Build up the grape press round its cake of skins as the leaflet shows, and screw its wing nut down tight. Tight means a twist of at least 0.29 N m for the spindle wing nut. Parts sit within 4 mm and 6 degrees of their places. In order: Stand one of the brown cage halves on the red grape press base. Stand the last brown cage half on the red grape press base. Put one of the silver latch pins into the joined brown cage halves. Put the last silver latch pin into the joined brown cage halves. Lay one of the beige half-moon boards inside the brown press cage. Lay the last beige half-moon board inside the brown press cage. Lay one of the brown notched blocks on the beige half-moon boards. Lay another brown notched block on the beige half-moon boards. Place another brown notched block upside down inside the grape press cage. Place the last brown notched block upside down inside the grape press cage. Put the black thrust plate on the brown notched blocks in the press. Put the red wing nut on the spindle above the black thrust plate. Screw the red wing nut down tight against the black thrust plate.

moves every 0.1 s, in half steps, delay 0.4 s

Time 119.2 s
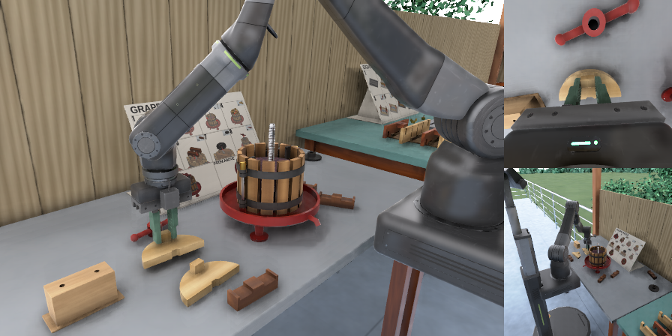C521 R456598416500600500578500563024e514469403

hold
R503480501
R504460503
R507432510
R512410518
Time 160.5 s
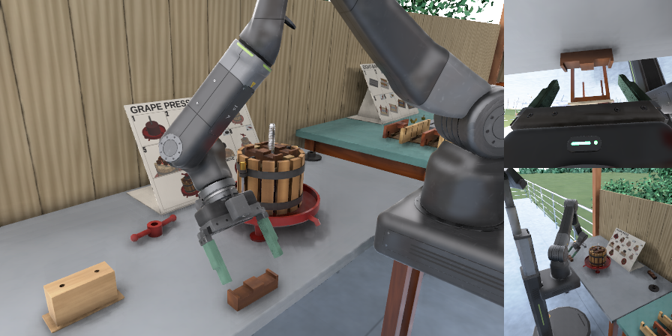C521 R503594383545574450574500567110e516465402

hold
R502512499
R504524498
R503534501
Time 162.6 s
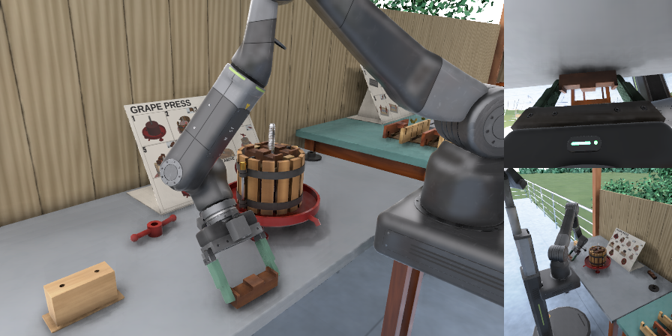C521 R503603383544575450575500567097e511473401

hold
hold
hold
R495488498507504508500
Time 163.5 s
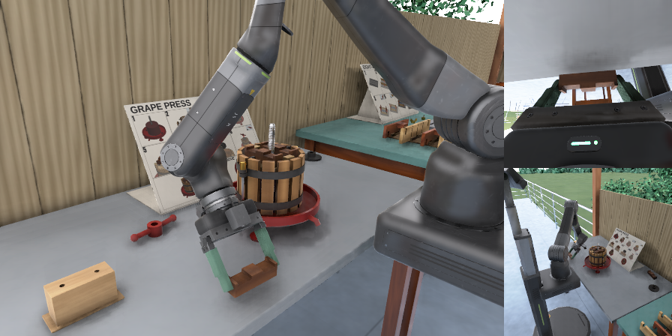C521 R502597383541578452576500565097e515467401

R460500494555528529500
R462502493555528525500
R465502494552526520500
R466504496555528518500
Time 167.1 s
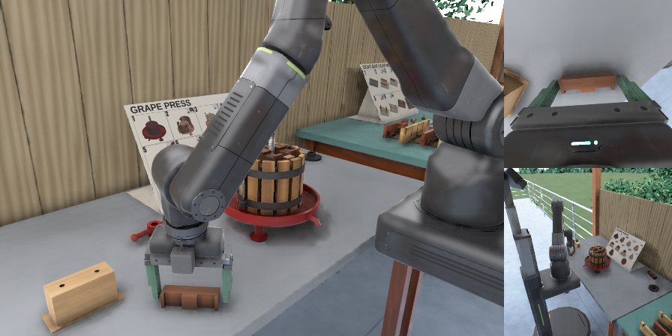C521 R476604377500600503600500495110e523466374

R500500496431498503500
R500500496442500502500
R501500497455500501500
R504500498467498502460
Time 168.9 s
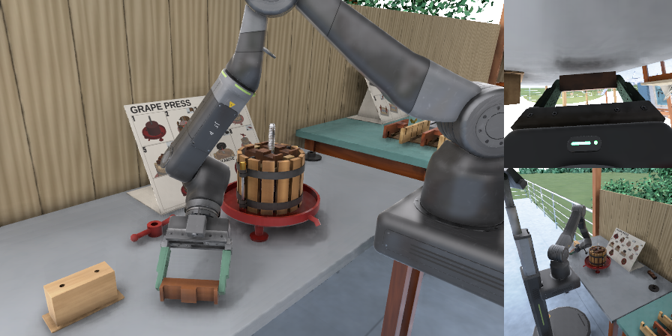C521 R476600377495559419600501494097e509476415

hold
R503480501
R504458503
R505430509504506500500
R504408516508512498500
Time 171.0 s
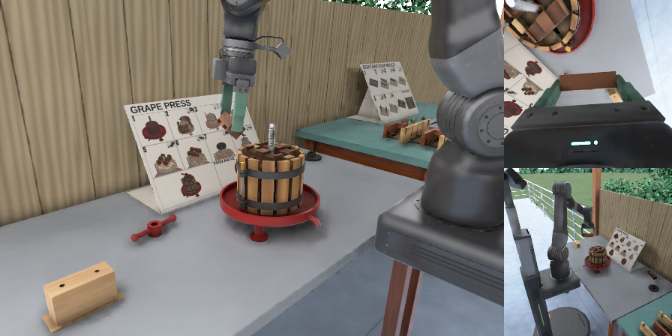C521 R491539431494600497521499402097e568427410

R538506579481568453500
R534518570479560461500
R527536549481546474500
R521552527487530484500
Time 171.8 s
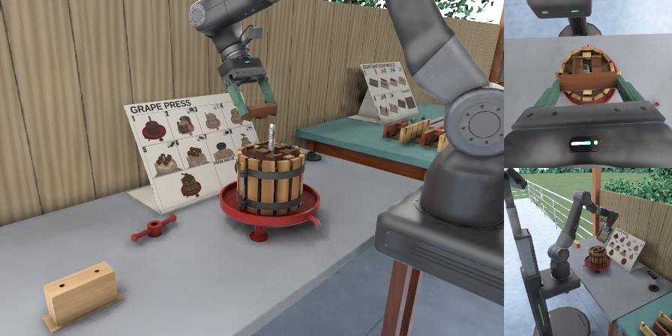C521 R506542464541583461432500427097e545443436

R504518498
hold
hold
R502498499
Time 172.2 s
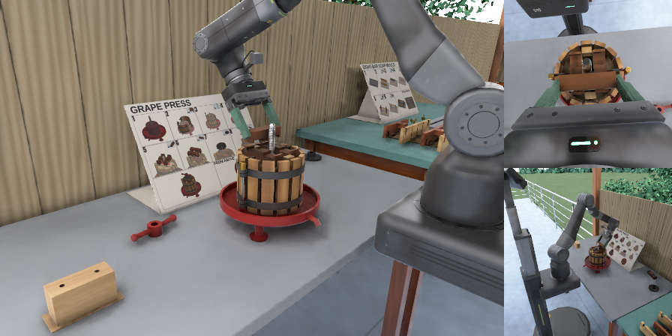C521 R508554463542581458429500429097e540448441

hold
hold
R504498498
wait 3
R502500499
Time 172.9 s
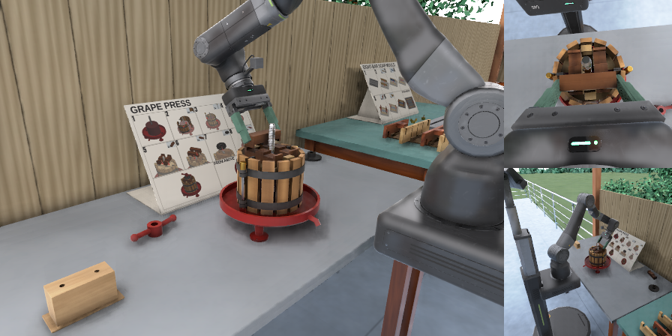C521 R508556463541581459429500429097e539449441

R502504499
R500508500500498500500
R502508499
R503508501
R503508501
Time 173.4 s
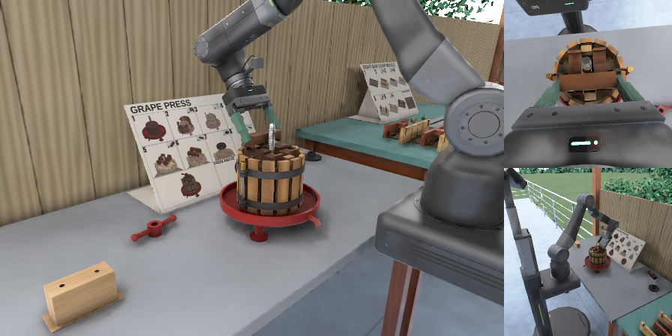C521 R508556463541581459429500429097e539449441

R502510499
R502510499
R502508499
R503506501
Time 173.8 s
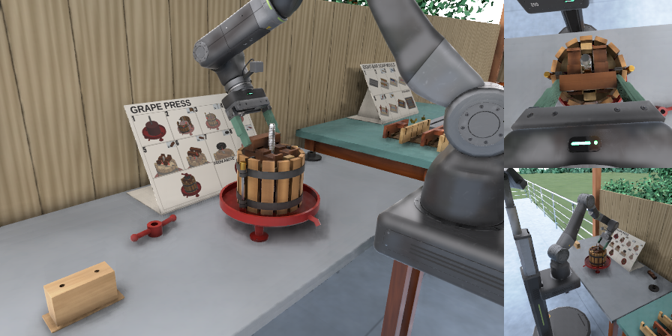C521 R508558463542581459430500428097e538450441

R502506499
hold
R502502499
hold
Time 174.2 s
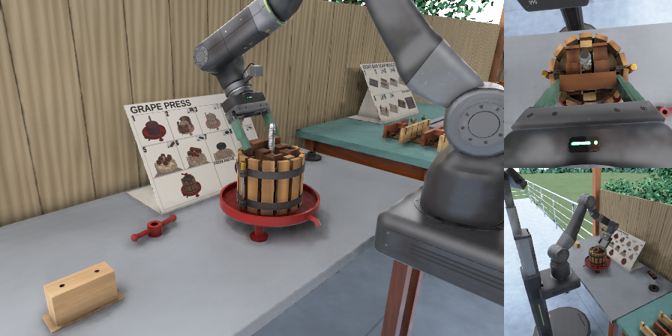C521 R508561463542581459430500428097e537451442

hold
R502498499500500500500
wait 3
R502498499500500500514
hold
hold
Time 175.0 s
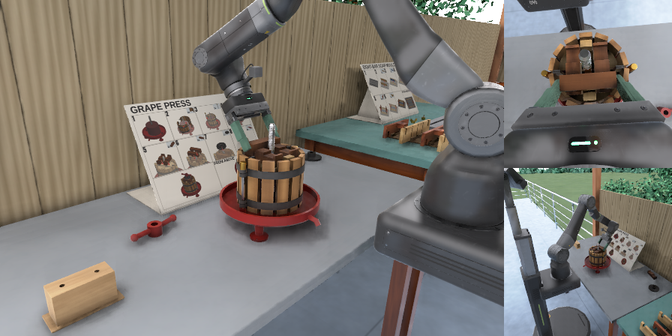C521 R508561463543581459430500428097e536452442

hold
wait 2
R503496501
R503480501
R503460501501500502500
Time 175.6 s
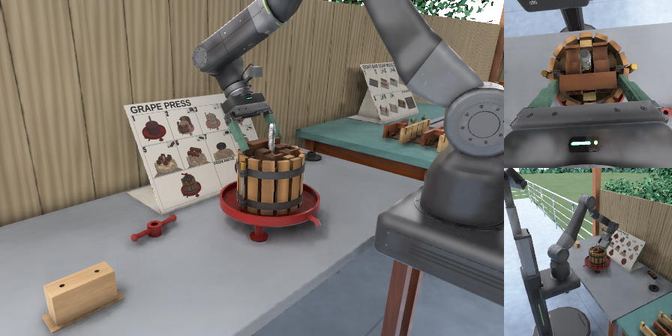C521 R508561463543581459430500428110e536452442

R506442506502502504500
R509438520506502506500
R513448554515504515500
R519464590524506523500
R524478615530506529500
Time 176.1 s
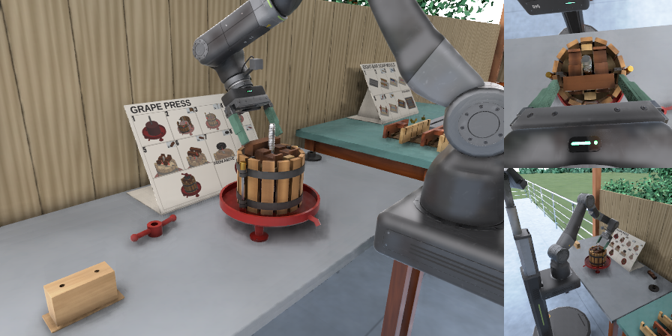C521 R508555463542581459430500429110e538450441

R526488627533506532500
R526496632536508533500
R523502635538508532500
R522510636538508532500
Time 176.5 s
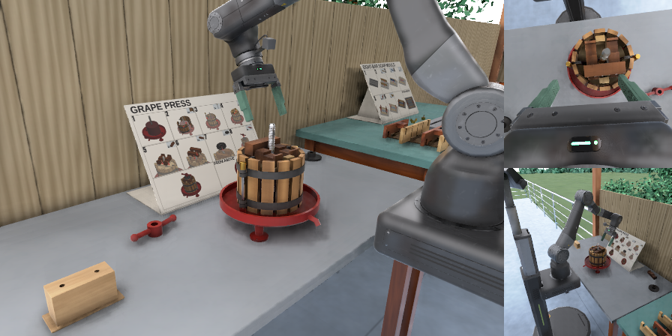C521 R511545478529591469427500431110e548442441

R521518634538508532500
R521524634539508529500
R517530632538508527500
R515538628538508527500
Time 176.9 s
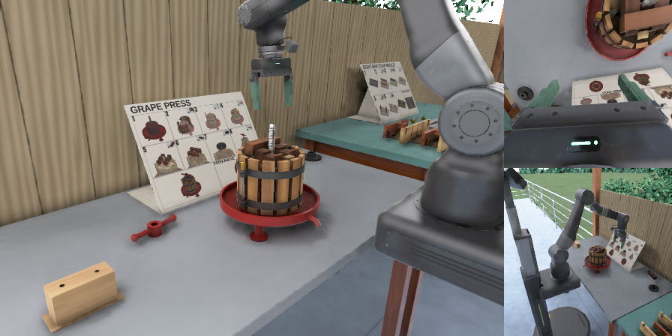C521 R516545507505600493424499435110e559439446

R513546625537506526500
R510556620533506523500
R506566615530506522500
R501578606529506520500
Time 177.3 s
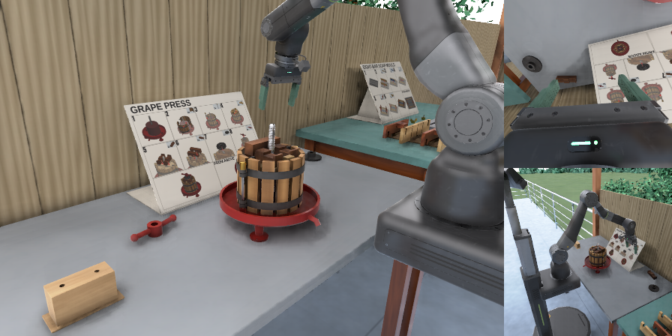C521 R520551536484597520420499440110e564441455

R497588595526506518500
R491596580521504514500
R488600566516504509500
R486592546510502506500
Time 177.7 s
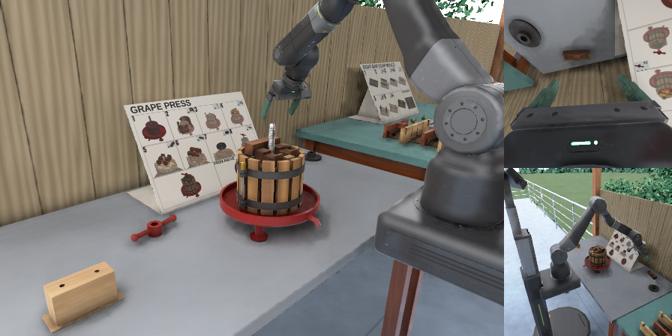C521 R522563562470585543418499443110e563450469

R486578528506500503500
R490556515
R491536505
R496516500
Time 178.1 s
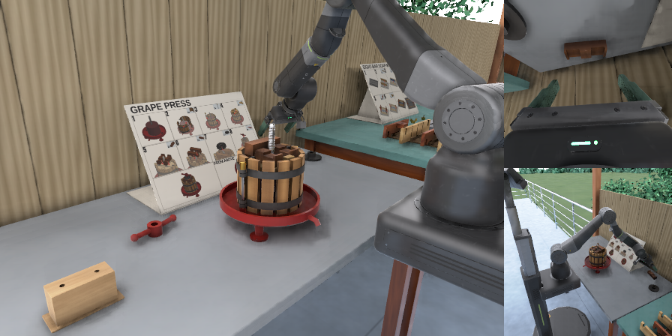C521 R520584579465576555416500446110e558468485

hold
hold
hold
hold
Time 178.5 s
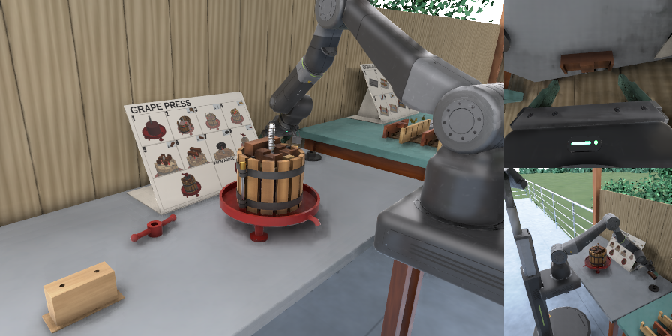C521 R518595583464575556416500446110e555480491

hold
R498498496
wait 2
R502500499
R502510499500502500500
R502522499500504500500
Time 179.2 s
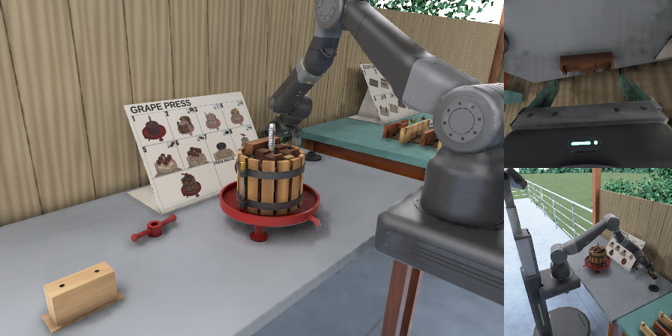C521 R517595583464574556416500446110e554480491

R501532497
R501534497
R502530499
R500520500
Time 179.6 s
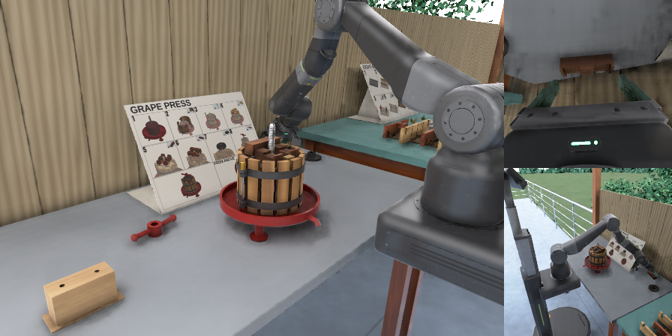C521 R517597583464575556415500447110e554481492

R501510497
hold
hold
R501496497500500500460
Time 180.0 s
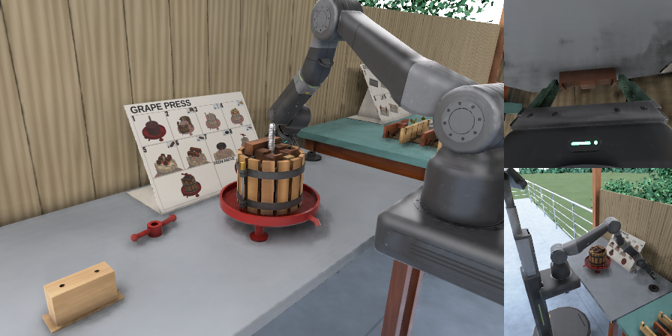C521 R517604583465574557415500447110e553487494

R501498497500500500460
R502498499500500500460
R500498500500500500460
R499498498500500500490
R501498497500500500490
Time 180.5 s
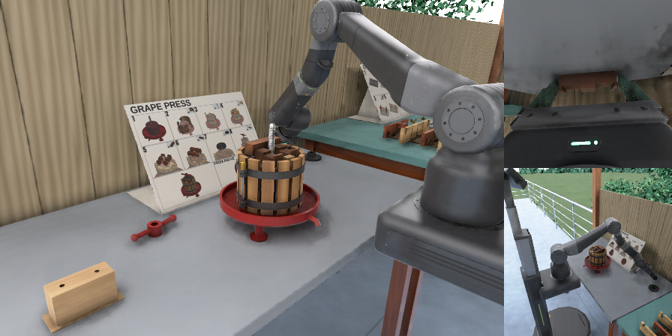C521 R517605583465575557415500447110e552488494

R501494497501500502490
R501484497
R502470499
R501468497
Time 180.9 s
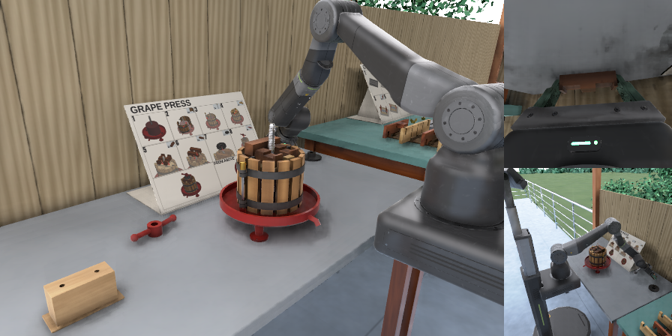C521 R517605583465575556415500447097e552488494

R501474497
R499484498
hold
hold
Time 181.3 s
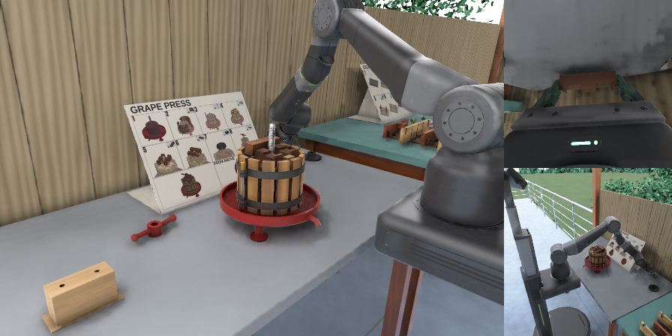C521 R518601583464574557415499447097e553485493

R507484492495496496500
R512472480488490491500
R526470456473478480500
R540478435460466467500
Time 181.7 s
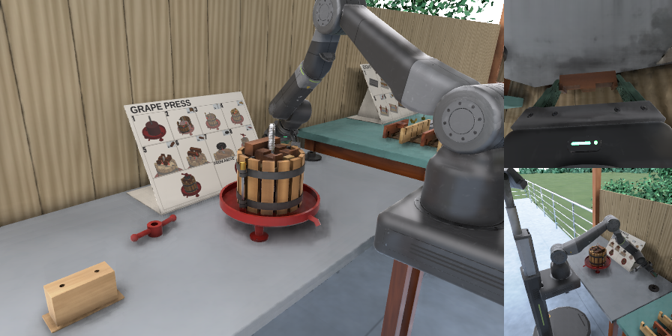C521 R517599583464574557415499447097e553483492

R552484424454458457500
R560492417452454449500
R565498415455454442500
R566502416459454438500
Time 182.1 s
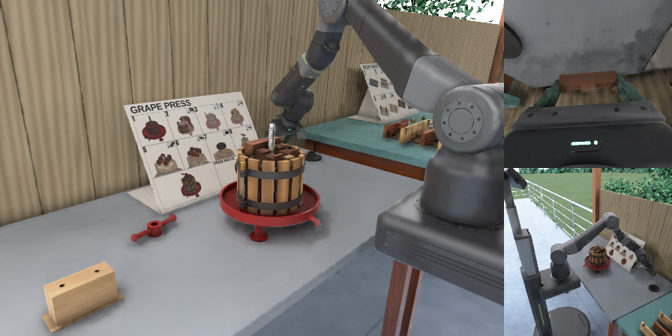C521 R521594576467585541422500437097e556477490

R567504418466454434500
R569506422472452431500
R569510426478454430500
R568516432485456431500
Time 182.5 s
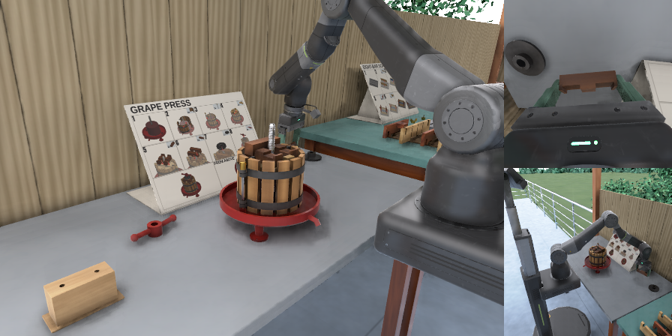C521 R534593559497600503448501415097e557474489

R557520442492460439500
R545526453495466448500
R529530470499478464500
R516532484501488481500
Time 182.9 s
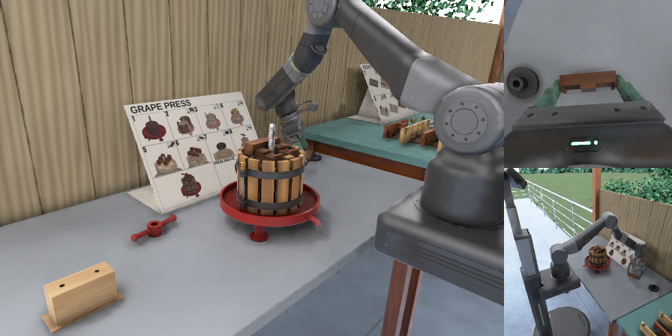C521 R549595543547588491481500402097e548479487

R510526493
R504520495500498500514
R501510497500500500500
hold
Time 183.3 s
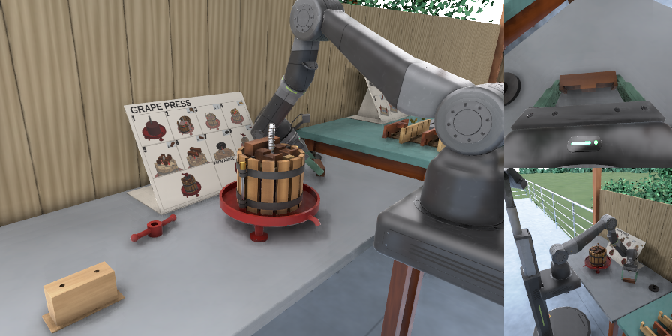C521 R557601535574568502502500400097e539487484

R502498499
hold
hold
hold
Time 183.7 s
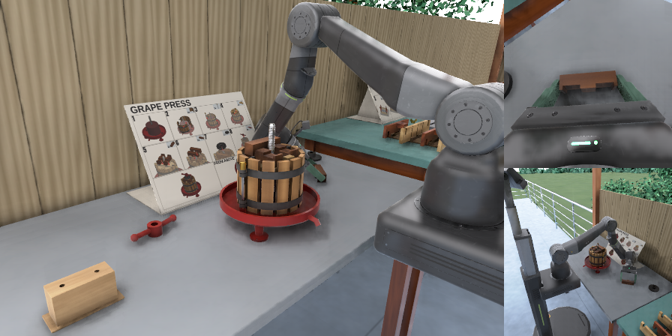C521 R558605534575567503503500400110e537491485

R499500498500500513500
R499498498499500528500
R499496498498500547500
R499496498497500561500
R499494498497500570500
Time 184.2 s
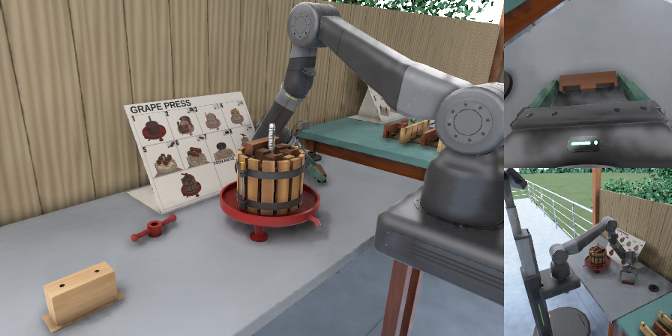C521 R558605534575567503503500400110e538491485

R499494498497500574500
R499494498495500575500
R499496498497500574500
R499500498497500574500
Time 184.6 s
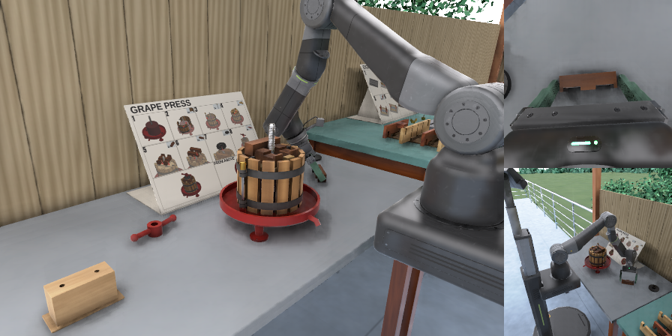C521 R558605534549587501503500400110e547478484

R498500496496500573500
R496500497497500574500
R495502498495500575500
R496500502496500568500
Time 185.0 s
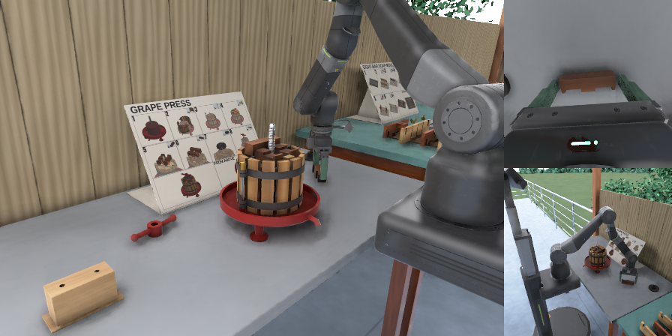C521 R557604534496600499504500400110e565466486

R497500499499498557500
R498500496499498544500
R498500496499500532460
R498500496499500519460
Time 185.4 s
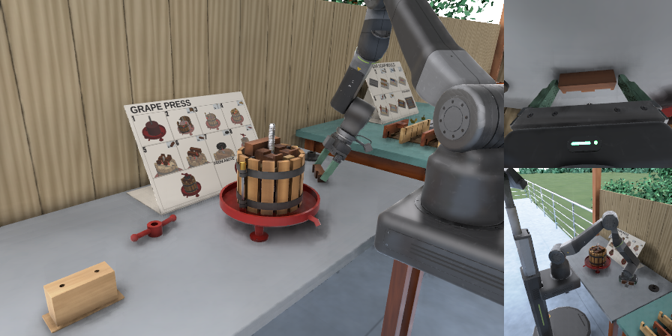C521 R557605534445584498503500400110e586469496

R498498496499500507460
hold
R501498497500498500460
R501498497500498500490
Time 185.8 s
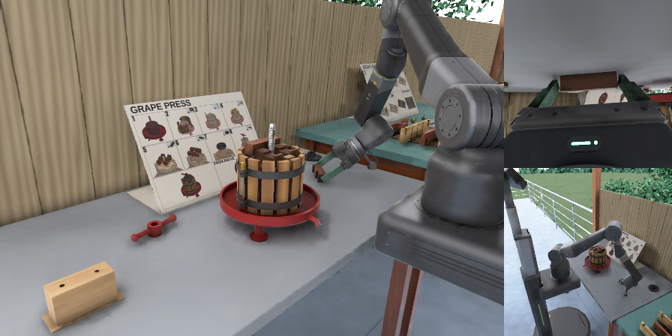C521 R557605534421561498503500400110e598480504

R501498497500500500490
R498486496500500500490
R499468498
R501462497
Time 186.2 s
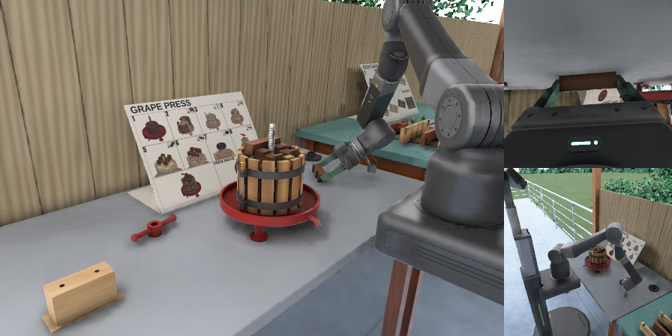C521 R557605534419559497503500400097e599481504

R501468497
R501480497
hold
hold
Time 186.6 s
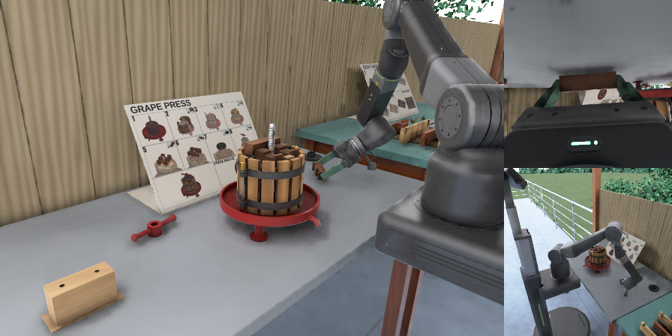C521 R557602534419559497504500400097e599478503

hold
hold
hold
R497482490501502497500
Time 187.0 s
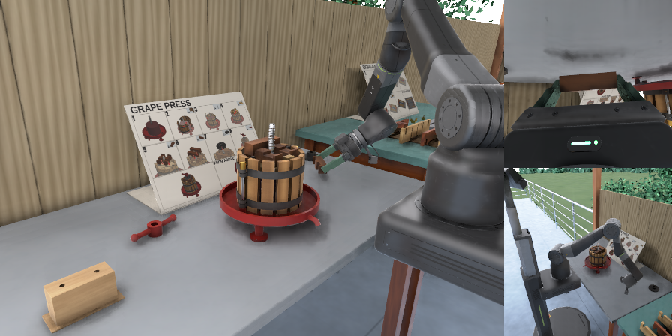C521 R557597534419559497504500400097e599475501

R494464481500506491500
R490446460501510481500
R485434440500514470500
R481428424498518462500
R479428416496520459500
R480432413494520460500
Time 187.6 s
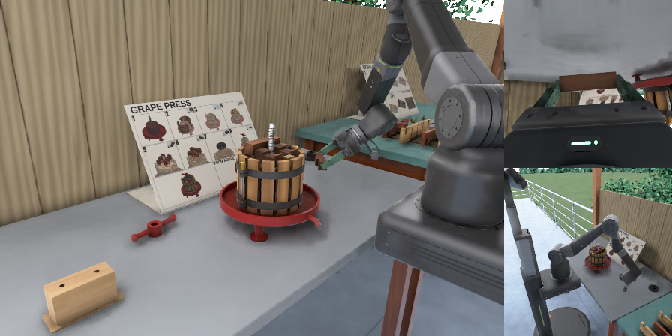C521 R556593531422563500500500400097e598470498

R479438416494520460500
R479444420492520461500
R480446425491520462500
R480446425489520463500
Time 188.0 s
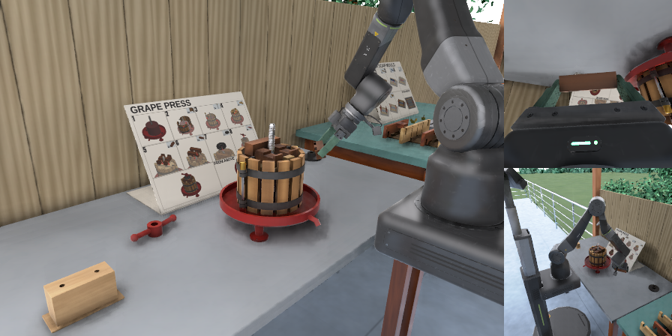C521 R552577515443582508486500401097e588446475

R476446418488520461500
R475444409485522460500
R473442403482526458500
R468442399478528455500
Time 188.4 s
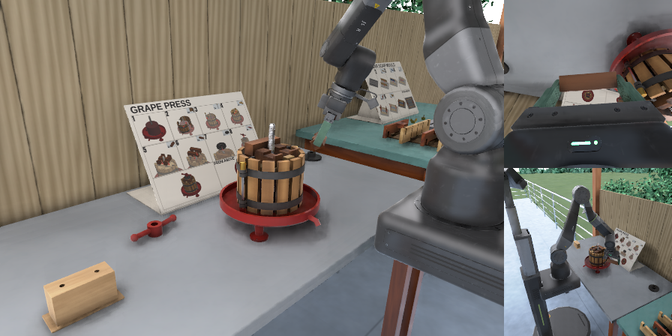C521 R548565498469595508472499404097e580432447

R462446396472528453500
R456450394470530453500
R449462402466528455500
R444478414465526460500
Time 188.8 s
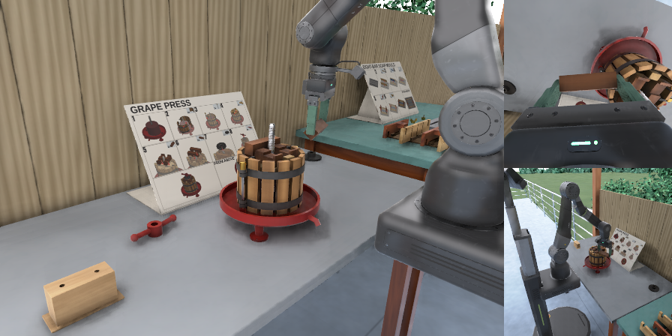C521 R542553478501600500455500411097e579426429

R443502440469522469500
R445524466476518477500
R453544494483512486500
R464554513493506495500
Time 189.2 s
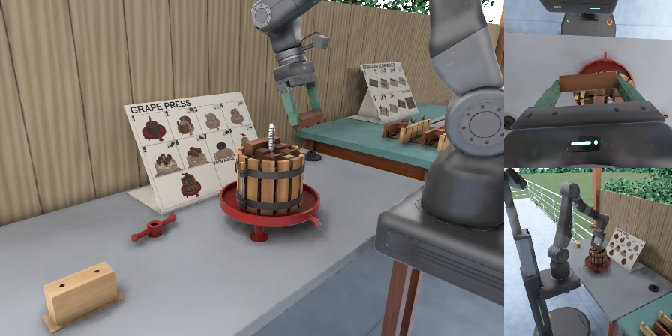C521 R532543456532592476438501422097e570428425

R476546515497502499500
R490532510
R497516504
hold
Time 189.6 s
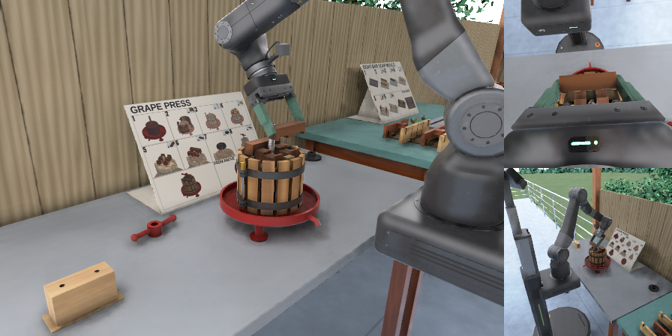C521 R520550451542581459430501429097e551438432

hold
hold
hold
hold
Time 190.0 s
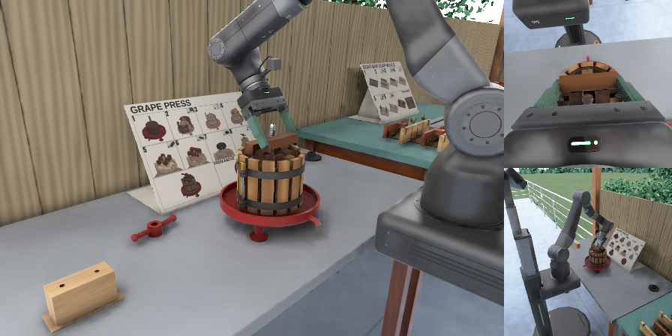C521 R518556453542581459429500429097e545443435

R504498503
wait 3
R502500499
R504506498
R504508498
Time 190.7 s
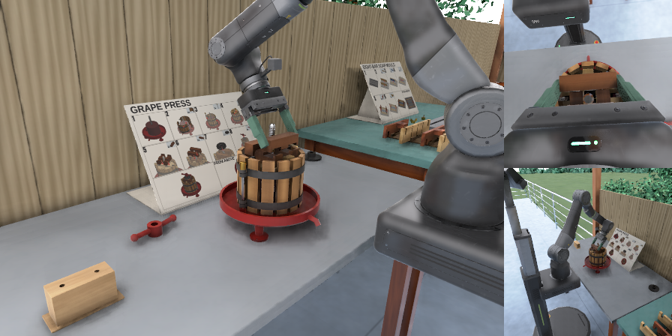C521 R518556453542581459429500429097e545443436

R504508498
R502508499
R503508501
R503510501
R502510499
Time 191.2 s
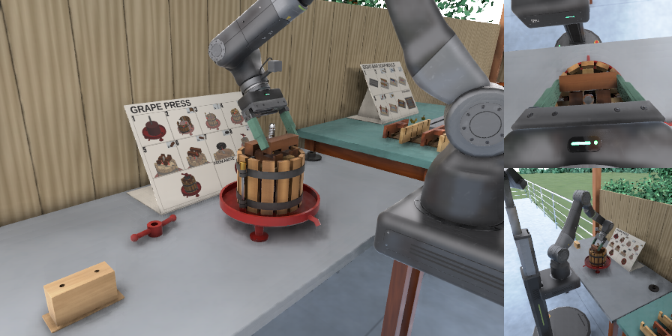C521 R518557453542581459429500429097e544443436

R502508499
R502508499
hold
R502502499
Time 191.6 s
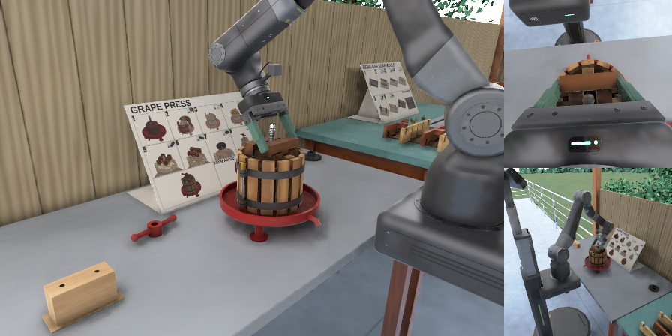C521 R518559453542581459429500429097e543444436

hold
hold
R502500499500498500514
hold
